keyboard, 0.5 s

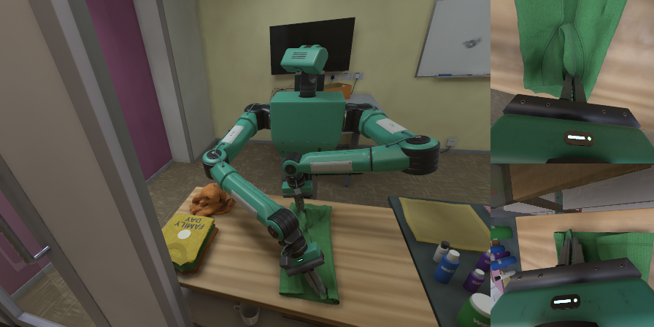R 164 635 400, 44 78 -46, -86 51 4, 4. L 180 620 729, 17 99 -5, -94 17 28, 3. Base. Camera 1458, -3 48 88, 100 7 0

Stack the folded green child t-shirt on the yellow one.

R> r1 i1 z18 L> r1 z18
